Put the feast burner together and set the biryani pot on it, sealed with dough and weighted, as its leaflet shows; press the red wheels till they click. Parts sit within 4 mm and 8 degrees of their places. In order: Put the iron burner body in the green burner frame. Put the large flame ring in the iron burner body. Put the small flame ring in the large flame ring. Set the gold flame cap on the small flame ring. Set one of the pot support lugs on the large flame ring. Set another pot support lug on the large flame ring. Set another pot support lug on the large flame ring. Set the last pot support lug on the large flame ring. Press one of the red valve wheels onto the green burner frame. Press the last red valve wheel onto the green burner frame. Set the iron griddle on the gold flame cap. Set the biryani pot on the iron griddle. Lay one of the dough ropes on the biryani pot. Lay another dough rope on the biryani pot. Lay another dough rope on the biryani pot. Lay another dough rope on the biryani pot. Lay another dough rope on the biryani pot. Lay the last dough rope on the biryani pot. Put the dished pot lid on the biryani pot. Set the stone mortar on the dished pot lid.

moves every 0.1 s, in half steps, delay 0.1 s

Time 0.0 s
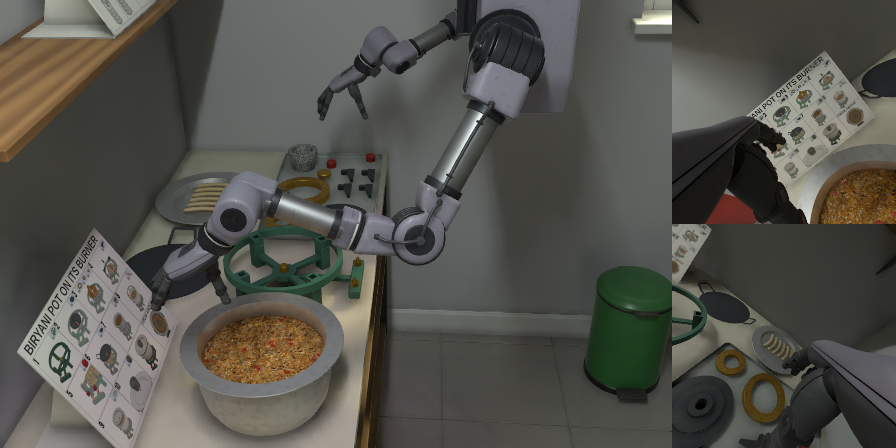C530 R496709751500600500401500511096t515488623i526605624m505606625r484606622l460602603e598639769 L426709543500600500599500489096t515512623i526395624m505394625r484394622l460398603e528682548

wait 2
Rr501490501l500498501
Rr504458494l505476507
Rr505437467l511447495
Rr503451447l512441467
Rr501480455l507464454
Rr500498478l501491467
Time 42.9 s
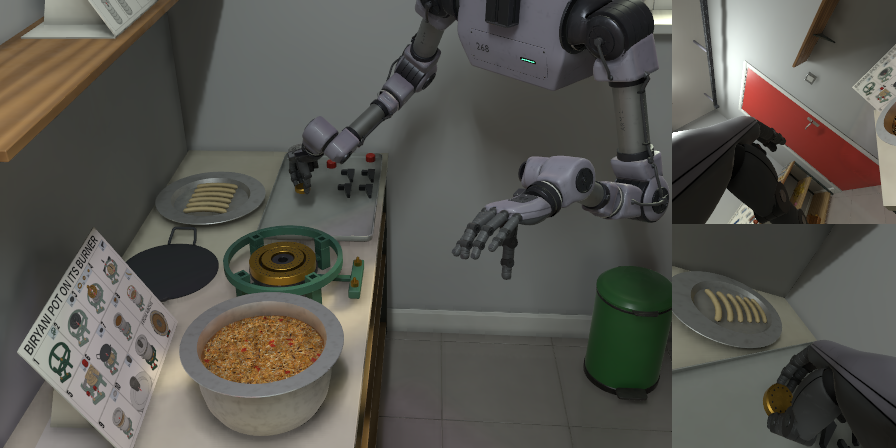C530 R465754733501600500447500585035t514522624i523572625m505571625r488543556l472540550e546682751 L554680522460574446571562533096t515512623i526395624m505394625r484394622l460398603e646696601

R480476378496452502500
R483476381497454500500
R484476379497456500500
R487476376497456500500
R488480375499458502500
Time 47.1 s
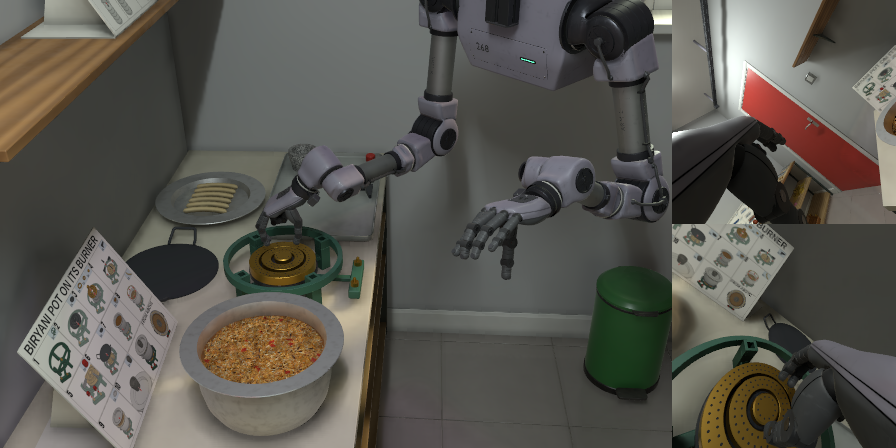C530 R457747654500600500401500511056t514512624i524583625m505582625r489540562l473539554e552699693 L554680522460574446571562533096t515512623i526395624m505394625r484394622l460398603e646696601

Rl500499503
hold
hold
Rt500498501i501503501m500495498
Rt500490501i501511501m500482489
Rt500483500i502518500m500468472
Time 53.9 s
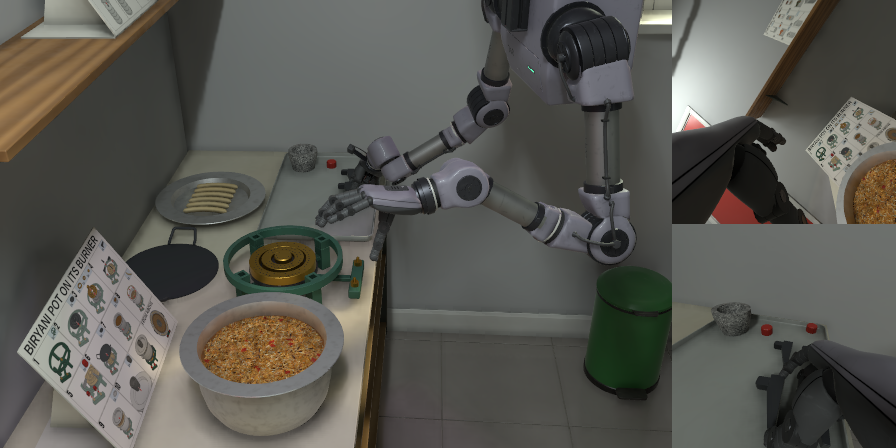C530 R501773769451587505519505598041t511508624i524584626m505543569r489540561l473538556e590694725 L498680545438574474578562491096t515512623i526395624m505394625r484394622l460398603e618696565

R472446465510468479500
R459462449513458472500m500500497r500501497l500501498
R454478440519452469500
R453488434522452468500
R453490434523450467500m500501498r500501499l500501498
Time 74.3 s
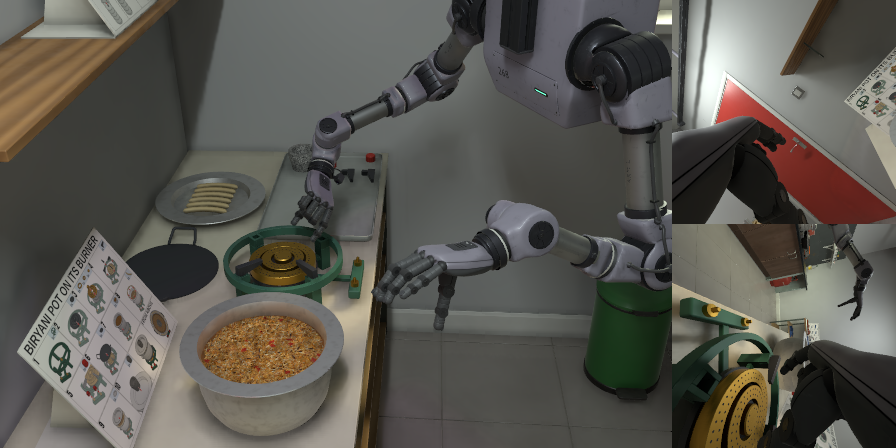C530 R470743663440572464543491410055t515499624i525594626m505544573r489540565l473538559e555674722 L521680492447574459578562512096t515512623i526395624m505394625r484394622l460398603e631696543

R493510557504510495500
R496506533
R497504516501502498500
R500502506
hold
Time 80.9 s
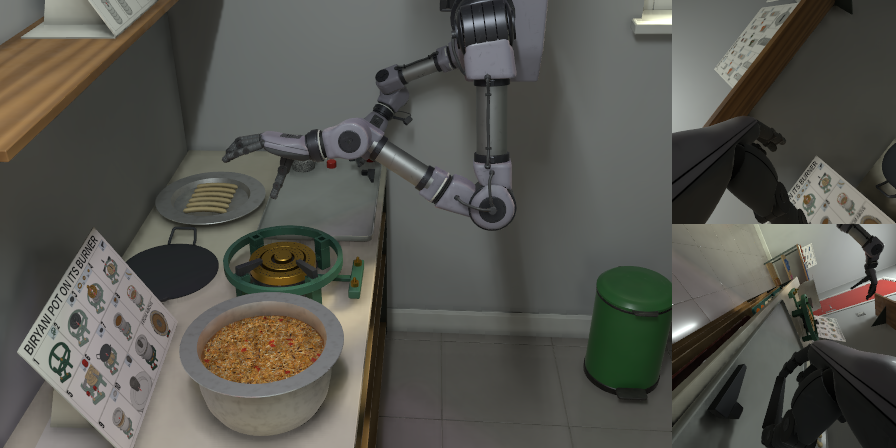C530 R510760794451587503480492402042t514508624i524584626m505545563r488542556l472540551e597671793 L450680609434574490573562472096t515512623i526395624m505394625r484394622l460398603e571696599

R593462477486506433500
R590466477488508434500
R590468477488508434500
R589470476486510433500
R589470473487512432500
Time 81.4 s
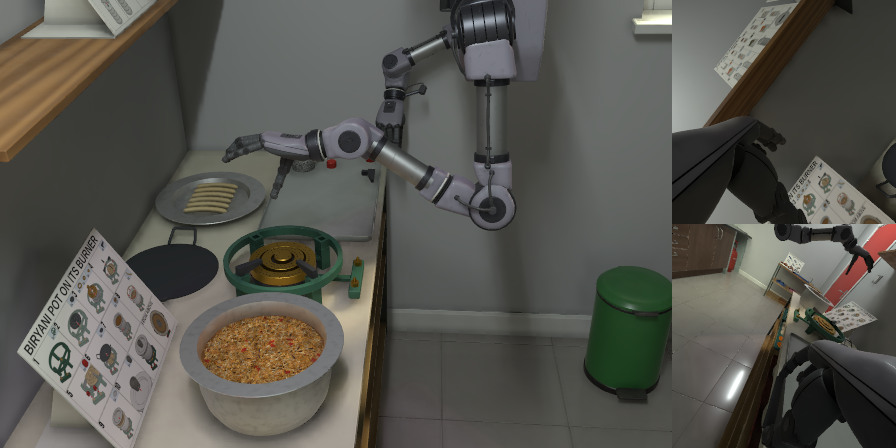C530 R538750787510599493470496405042t514508624i524584626m505545563r488542556l472540551e602657803 L450680609434574490573562472096t515512623i526395624m505394625r484394622l460398603e571696599

R587470474488512434500
R584470475488510437500
R569476480488508446500
R554482483489508457500
R534488487492506472500
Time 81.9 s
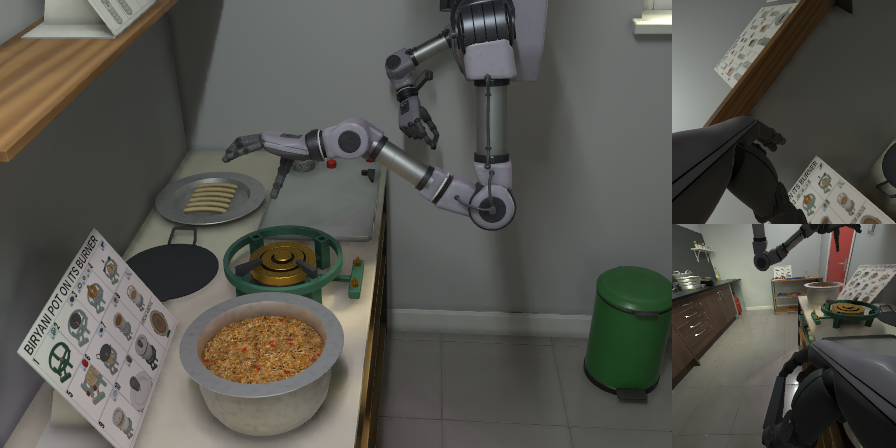C530 R564741779564574478461507408042t514508624i524584626m505545563r488542556l472540551e604657802 L450680609434574490573562472096t515512623i526395624m505394625r484394622l460398603e571696599

R518492494497502485500
R507496498498502493500
hold
hold
hold
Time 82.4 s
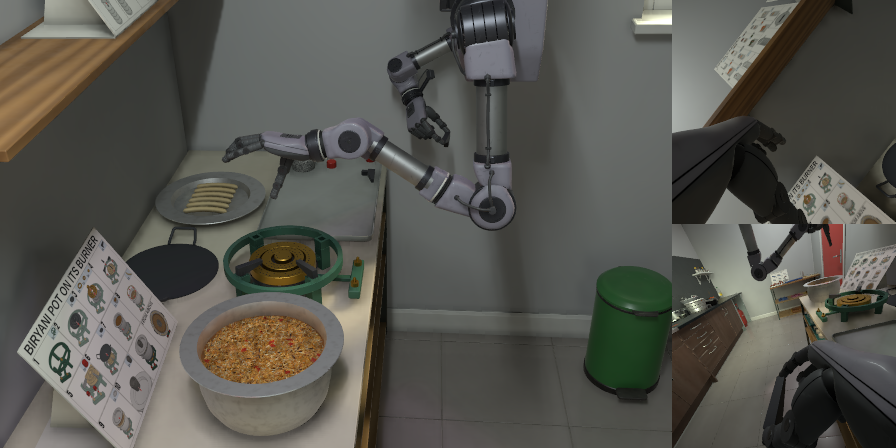C530 R568739778570566475460508409042t514508624i524584626m505545563r488542556l472540551e604658801 L450680609434574490573562472096t515512623i526395624m505394625r484394622l460398603e571696599

Rt508537492r500501500 B501501502
B503502508
B507503517
B511504527
R497500500 B516506536
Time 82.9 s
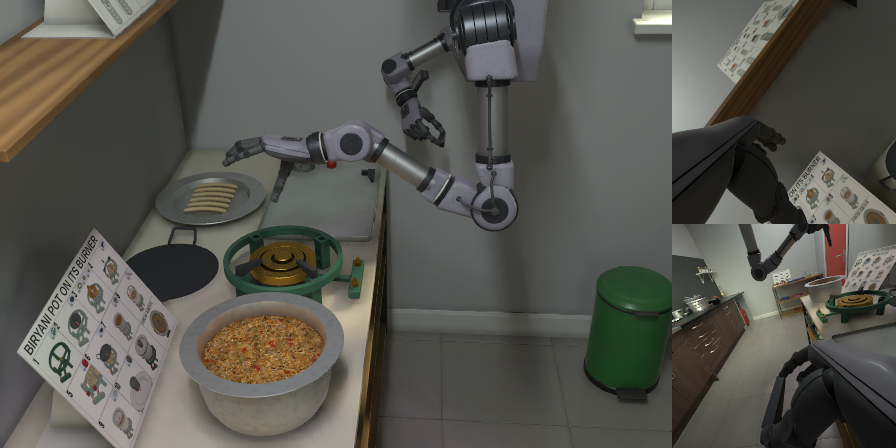C530 R560739776572566478464508407042t516508624i524584626m505545563r488543556l472540551e595658801 L451680602434574487575562476096t515512623i526395624m505394625r484394622l460398603e572696597

Rt505538493 B519507544
B522509552
B524510558
B526511564
B529512569
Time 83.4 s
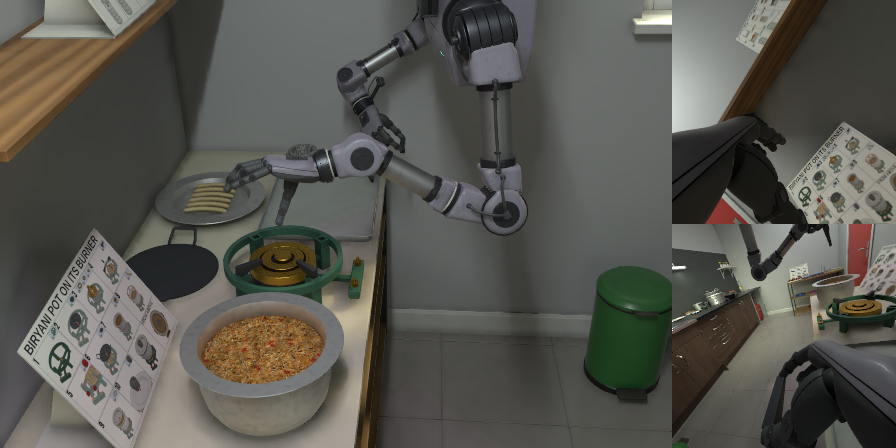C530 R532739767574566491481508402042t515507624i524584626m505545563r488543556l472540551e566658799 L455680576438574476578562490096t515512623i526395624m505394625r484394622l460398603e574696593

B531513573
B532514576
B533514580
B533514580
B533515581
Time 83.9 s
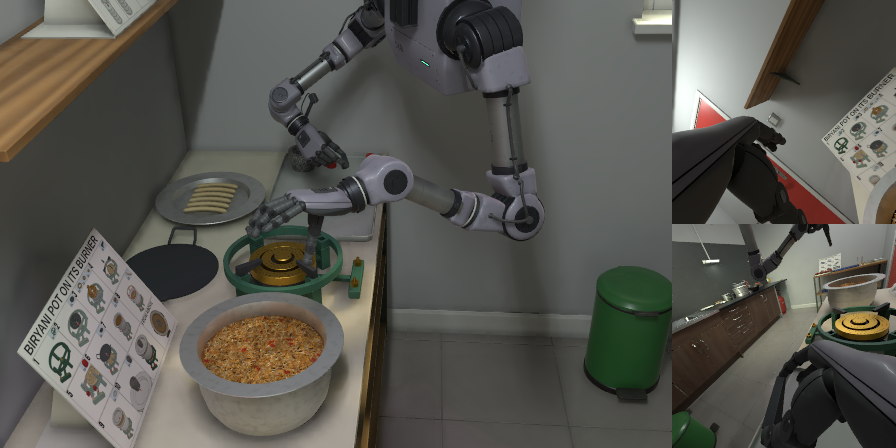C530 R490739742574566513510508401042t515507624i524584626m505545563r488543556l472540551e515658783 L471680537447574459577562512096t515512623i526395624m505394625r484394622l460398603e580696588

B533515580
B532514578
B531513576
B530512571
B527511565
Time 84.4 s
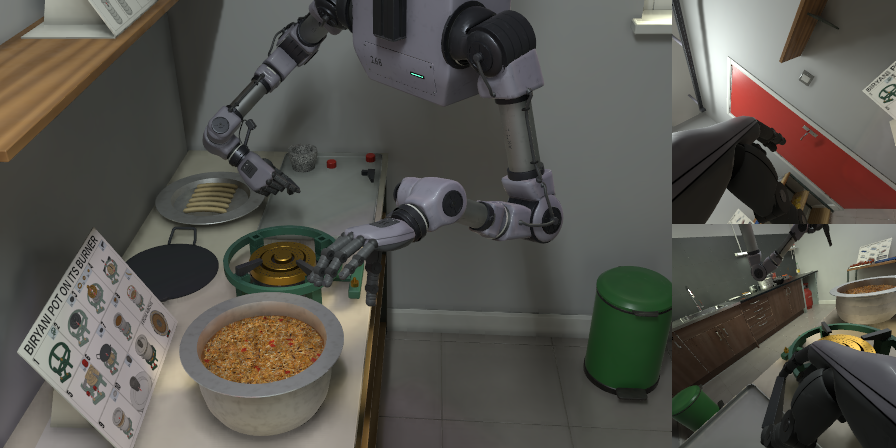C530 R457739705567566534539508408042t515507624i524584626m505545563r488543556l472540551e468658751 L499680503461574445570562534096t515512623i526395624m505394625r484394622l460398603e589696584

B524510559
B522509552
B519508545
B515506536
B512505529
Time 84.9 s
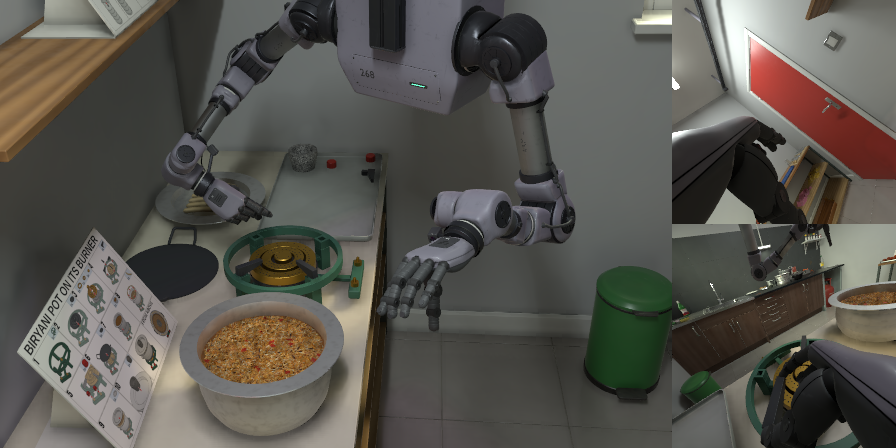C530 R441739675559566547556508418042t515507624i524584626m505545563r488543556l472540551e442658720 L523680485473574438562562548096t515512623i526395624m505394625r484394622l460398603e595696583

B509503520
B505501511
hold
hold
hold
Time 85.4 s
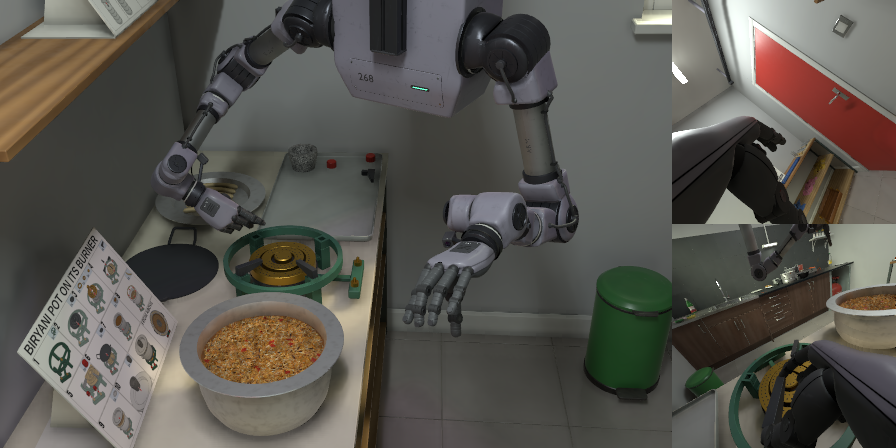C530 R438739667556566550561508421042t515507624i524584626m505545563r488543556l472540551e435658710 L529680482477574437560562551096t515512623i526395624m505394625r484394622l460398603e596696583

hold
hold
hold
hold
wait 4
R504512511501502498500
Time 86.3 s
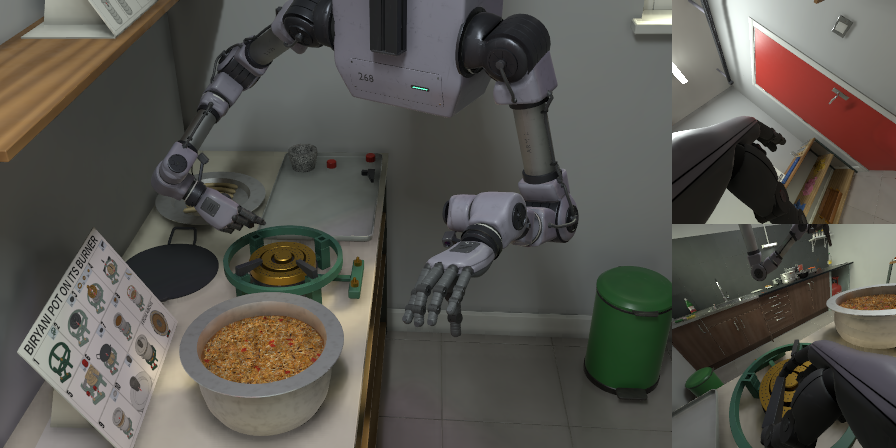C530 R438739667556566549560508421042t515507624i524584626m505545563r488543556l472540551e435658710 L529680482477574437560562551096t515512623i526395624m505394625r484394622l460398603e596696583

R507524519501506498500
R509530521501508498500
R507532519501506498500
R504528511
R500520503
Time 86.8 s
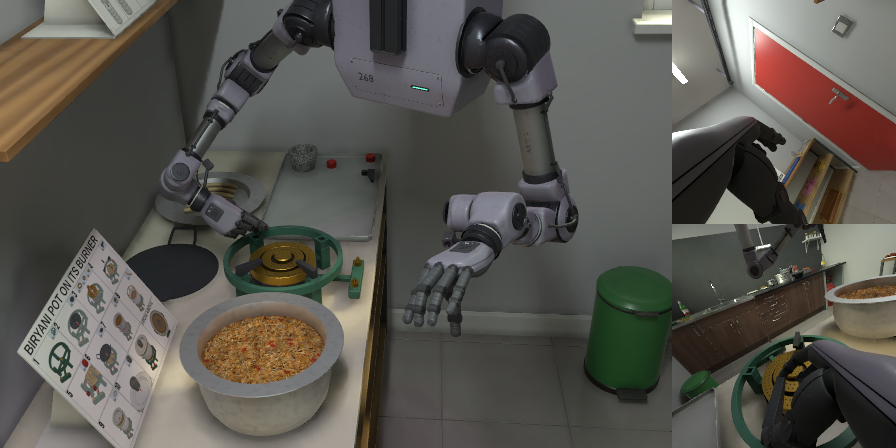C530 R440746672560565547556508418042t515507624i524584626m505545563r488543556l472540551e439662710 L529680482477574437560562551096t515512623i526395624m505394625r484394622l460398603e596696583

Rt505538492
R500502500
hold
hold
hold
hold
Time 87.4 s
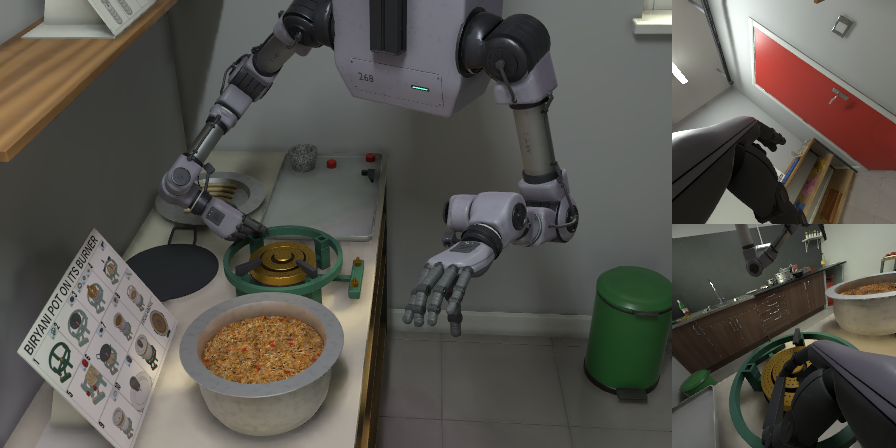C530 R440748672559565547557508418042t514508624i524584626m505545563r488543556l472540551e441665708 L529680482477574437560562551096t515512623i526395624m505394625r484394622l460398603e596696583

R500502500501502498500
R501506498
R501508498
R500510500
R500510500
R501512498
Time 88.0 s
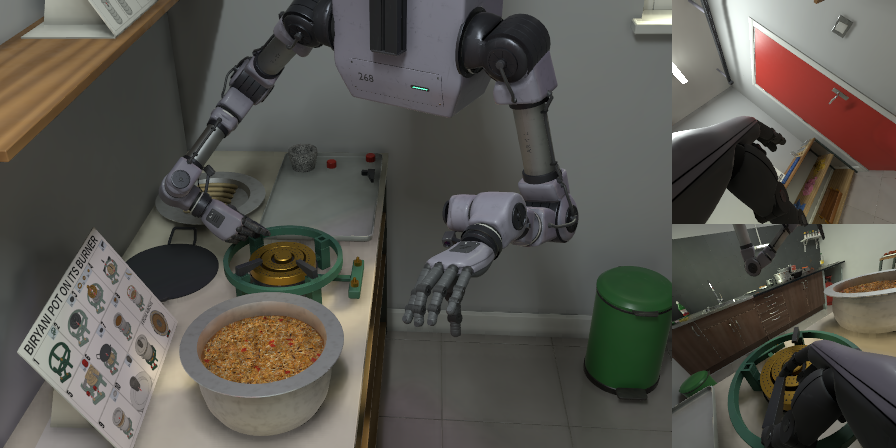C530 R440750672560564547556508418042t515507624i524584626m505545563r488543556l472540551e442667707 L529680482477574437560562551096t515512623i526395624m505394625r484394622l460398603e596696583

R501512498
R501512498
R501510498
R501510498
R501510498
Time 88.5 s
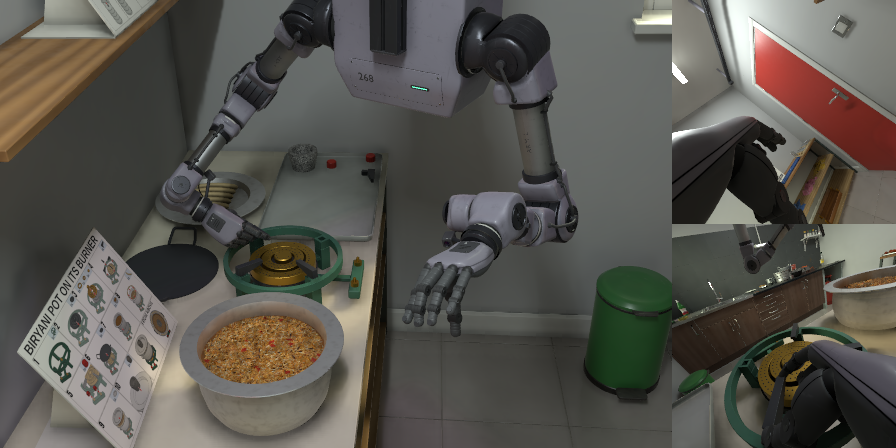C530 R440753672560564547556508418042t515507624i524584626m505545563r488543556l472540551e443670705 L529680482477574437560562551096t515512623i526395624m505394625r484394622l460398603e596696583

hold
hold
R501498498t504531496i497471495
Rt502512499i499489499
R501498498t501500500i500501500
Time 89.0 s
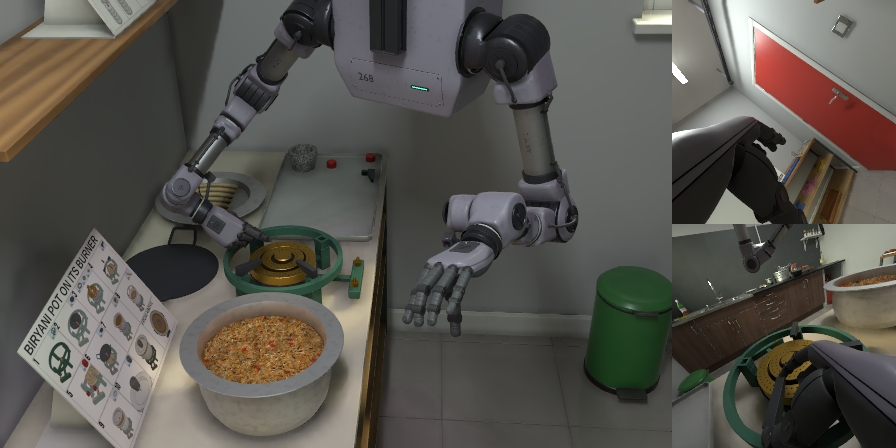C530 R440754672560564547556508418043t514507624i524584626m505545563r488543556l472540551e444671704 L529680482477574437560562551096t515512623i526395624m505394625r484394622l460398603e596696583

R501492498t501500500
R498470499t501500500i500501500
R491452498496500505500i500501500
R466452487482500519500t500498500i500503500m500499502r500499501l500499501
R440466475468502531500t500495500i501506500m500499505r500499505l500499504
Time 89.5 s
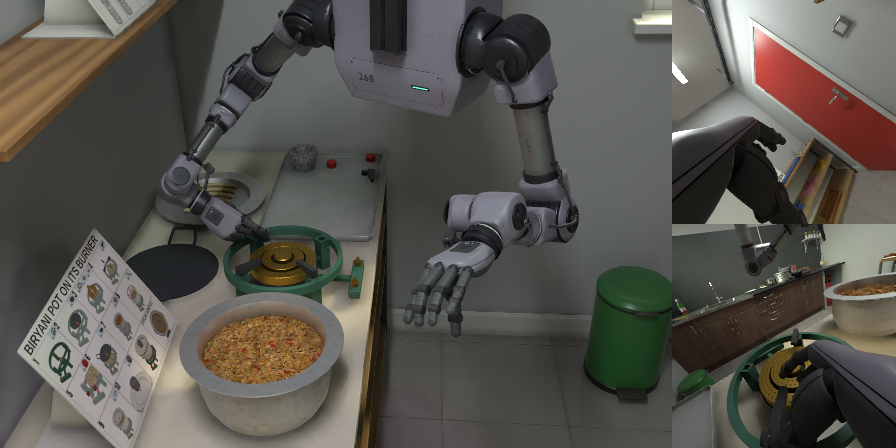C530 R439747671558568545556507417045t515506624i524586626m505545563r488543556l472540551e440665708 L529680482477574437560562551096t515512623i526395624m505394625r484394622l460398603e596696583

R422492465458502540500t500493500i501508500m500500506r500499505l500499505
R415512462453502546500i501505500m500500506r500499505l500499505
R412524462450502550500m500500506r500499505l500499504
R412528462452502554500m500499505r500499504l500499503
R419530463455502556500r500499503
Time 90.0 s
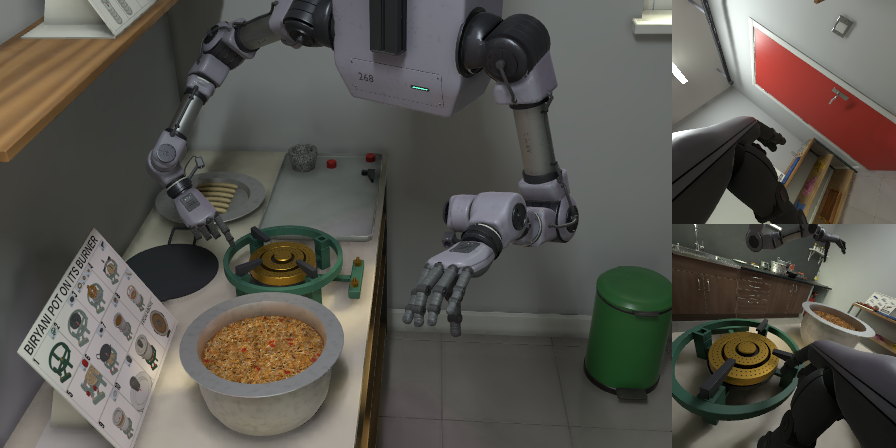C530 R416748660524596511554496416056t515498624i525594626m505544572r489541564l473538558e427645712 L529680482477574437560562551096t515512623i526395624m505394625r484394622l460398603e596696583

R422534465456502557500l500500501
R429536466461504556500l500500501
R436534467468504554500
R448528472475504545500
R463522479482504534500
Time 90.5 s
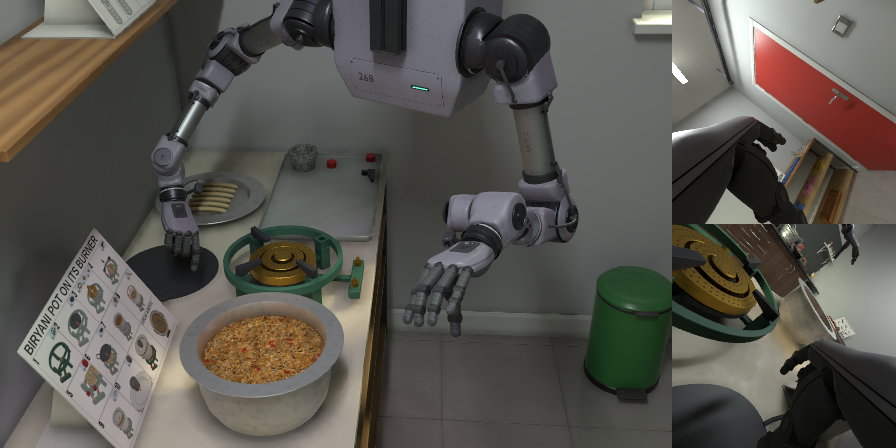C530 R395757649475594477555494417055t515498624i525594626m505543574r489540566l473538559e430649712 L529680482477574437560562551096t515512623i526395624m505394625r484394622l460398603e596696583

R479514488489504522500
R490506494495502512500
hold
hold
hold
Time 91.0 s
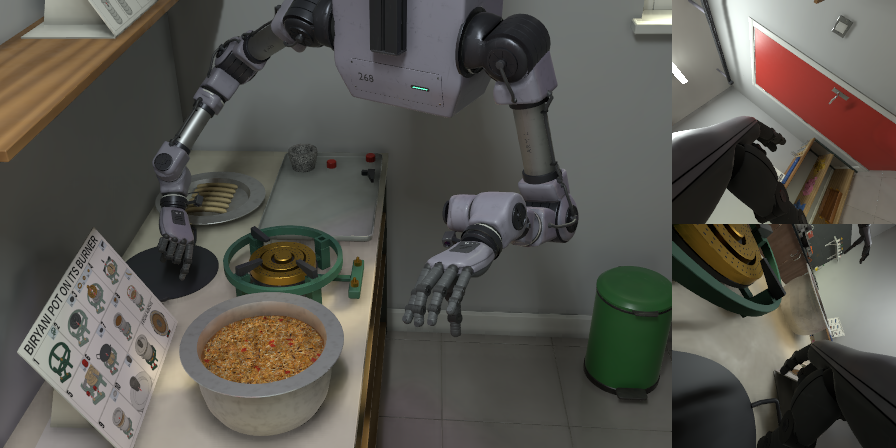C530 R390759646462588471554496416055t515498624i525594626m505543574r489540566l473538559e434654711 L529680482477574437560562551096t515512623i526395624m505394625r484394622l460398603e596696583

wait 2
B499500499
B496500494
B489499484
B480498473
B472498462
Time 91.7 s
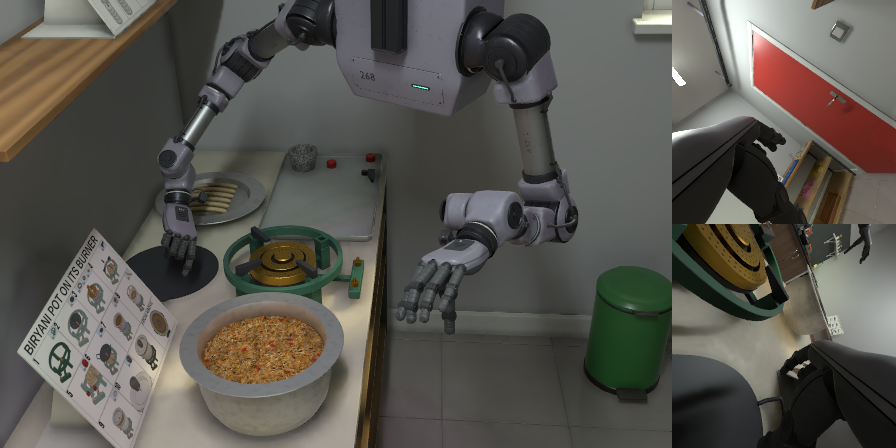C530 R393759656461588473550496414055t515498624i525594626m505543574r489540566l473538559e440654720 L525680486474574438562562548096t515512623i526395624m505394625r484394622l460398603e596696584

B465498452
B459498443
B453497435
B449498429
B445498424
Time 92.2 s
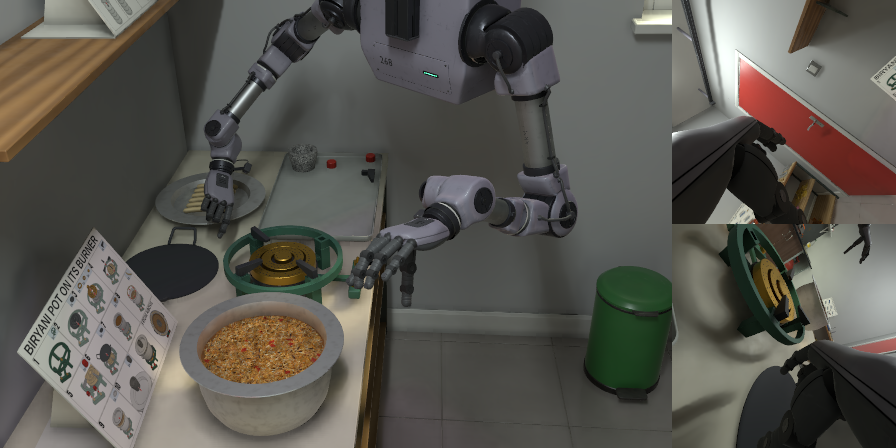C530 R412759700456588481533496406055t515498624i525594626m505543574r489540566l473538559e465654749 L509680507463574444570562536096t515512623i526395624m505394625r484394622l460398603e597696589

R503502500 B444498422
B443498422
B445499424
B446499424
B450498430
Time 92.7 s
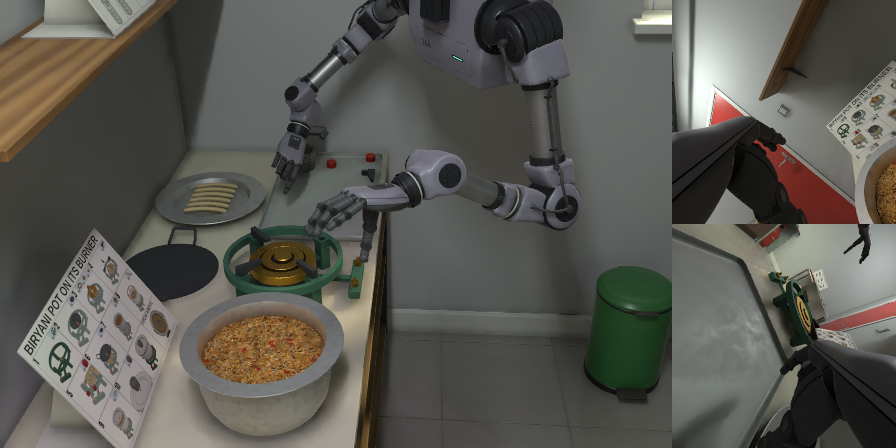C530 R462759761453588496501496400055t515498624i525594626m505543574r489540566l473538559e533654793 L492681548447574459578562512096t515512623i526395624m505394625r484394622l460398603e602696598

B453498435
B459498443
B465498451
B472498460
B480498471
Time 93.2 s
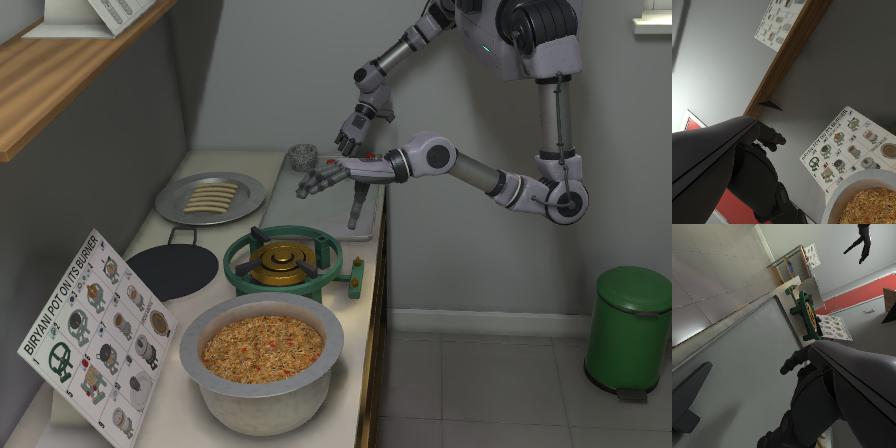C530 R500759789452588505482496402055t515498624i525594626m505543574r489540566l473538559e573654806 L488680574440574470579562496096t515512623i526395624m505394625r484394622l460398603e606696602

B488499484
hold
hold
hold
hold
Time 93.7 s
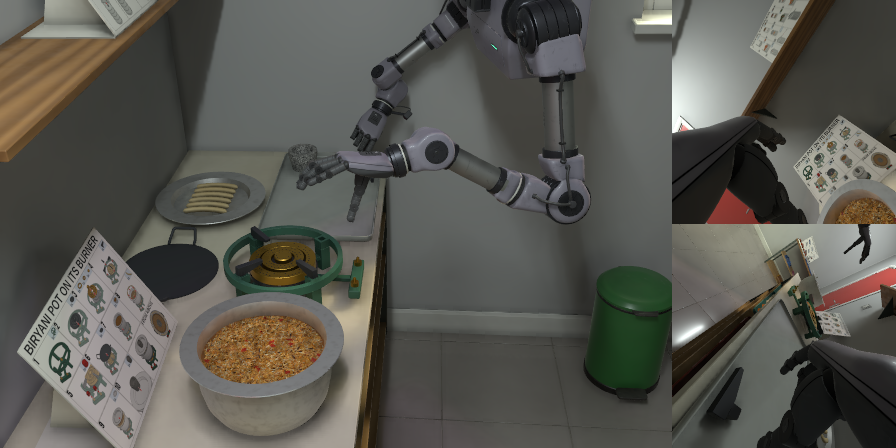C530 R508759794453588507478496403055t515498624i525594626m505543574r489540566l473538559e586654809 L488680580439574473578562493096t515512623i526395624m505394625r484394622l460398603e607696603

hold
hold
hold
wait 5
R514518499499498502500
R528536498
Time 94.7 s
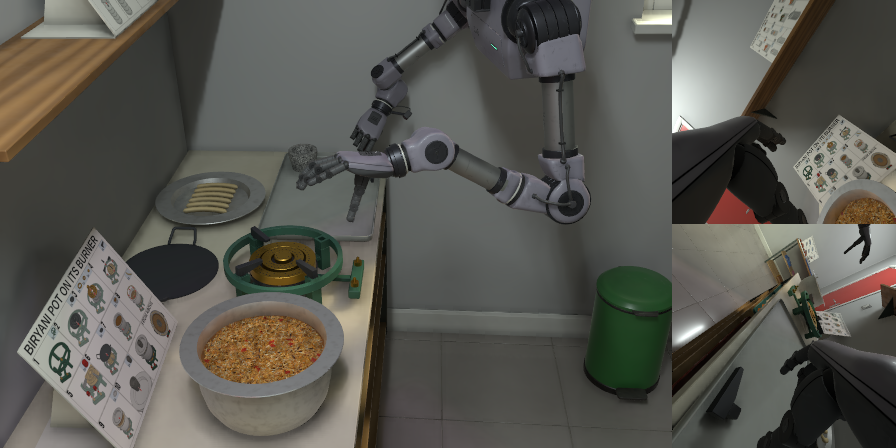C530 R508759794453588507478496403055t515498624i525594626m505543574r489540566l473538559e586654809 L488680580439574473578562493096t515512623i526395624m505394625r484394622l460398603e607696603

R538548495499498502500
R538550495500496503500
R527546496500498503500
R514538499t500503500i500499500
R506528500500500500500t500506500i500495500
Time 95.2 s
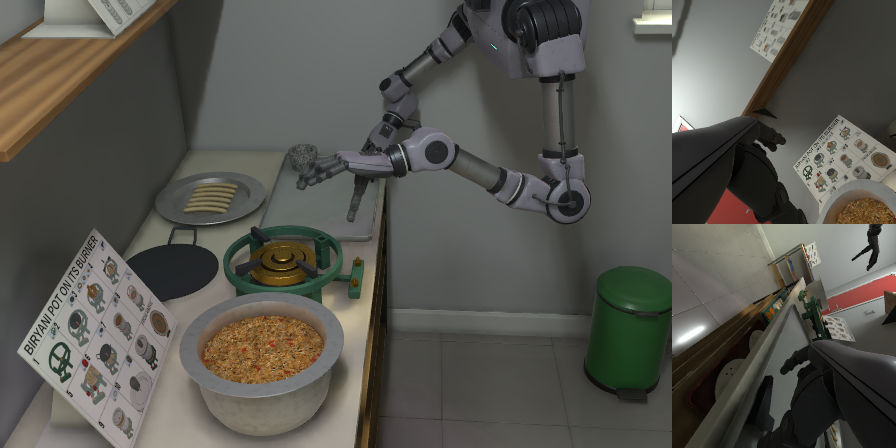C530 R517771793450587505480495402055t515498624i525594626m505543574r489540566l473538559e589664802 L488680580439574473578562493096t515512623i526395624m505394625r484394622l460398603e607696603

R503516500t500506500
R502508501t500506500i500495500
Rt500506500i500495500
Rt500505500i500495500
Rt500506500i500495500
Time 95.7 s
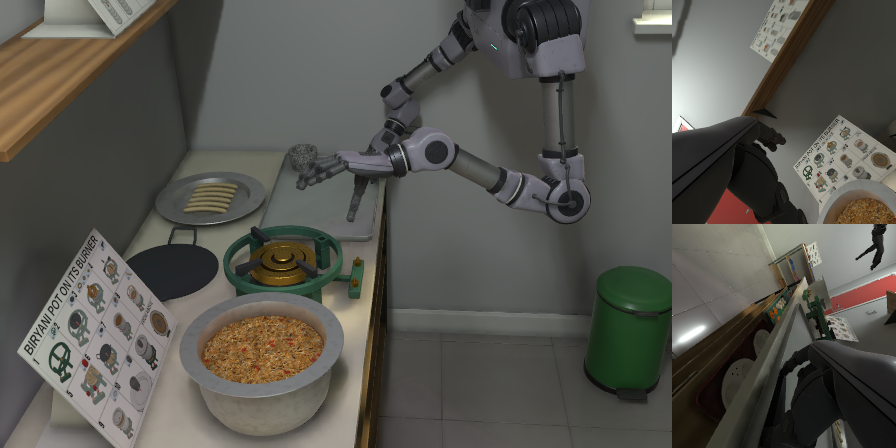C530 R518775793450587505480495402044t515507624i524587626m505543574r489540566l473538559e589668799 L488680580439574473578562493096t515512623i526395624m505394625r484394622l460398603e607696603

Rt501520499i499481499m500500498r500500498l500500498
Rt502533495i498468495m500500497r500500497
Rt503537493i497464492m500500497r500500497l500500497
Rt504537493i497463492m500500497r500500497
R500496500m500500497r500500497l500500498
R497476500m500500497r500500497l500500498
